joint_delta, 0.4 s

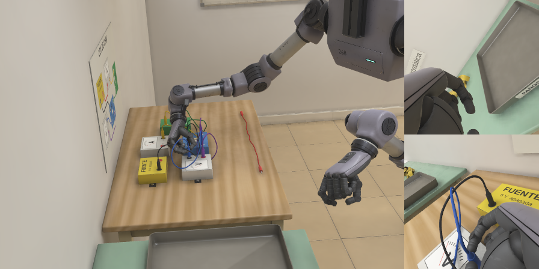R joints 23 34 61 84 -80 -6, 513 -369 66, -27 77 -57, 96 17 -22, 4, tips 14 32 108, 22 56 110, 5 45 62, -12 43 55, -28 41 51. L joints 0 15 131 1 -83 -15, 463 362 208, 21 38 -90, -96 24 -12, 10, tips 15 -29 108, 22 -64 110, 5 -43 74, -11 -40 66, -27 -38 59. Torso joints 599. Base. Camera 1241 1140 918, -42 -80 -42, -87 48 -6

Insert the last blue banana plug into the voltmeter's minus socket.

R490498583428478467501t501500501i500502500m500499512r500497511l501497509 L500500499500500500501t500501500i500500499m500501500r500500500l500500500 B500500500
